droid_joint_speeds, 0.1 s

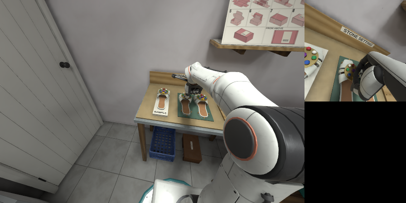R joints -6 6 99 -38 50 29, 676 16 896, 2 0 -100, 92 -39 2, 0, tips 24 57 152, 28 73 153, 9 63 93, -14 60 83, -31 58 75. Torso joints 288. Base. Camera 23 172 1365, 76 14 -64, 18 -98 0

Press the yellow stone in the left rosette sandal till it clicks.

[0.00, -0.02, -0.07, 0.02, 0.09, -0.09, 1.00, 0.000, 0.000, 0.000, 0.000, 0.000, 0.000, 0.000, 0.005, -0.012, 0.000, 0.006, -0.011, -0.002, 0.006, -0.009, -0.001, 0.000, 0.000, 0.00]
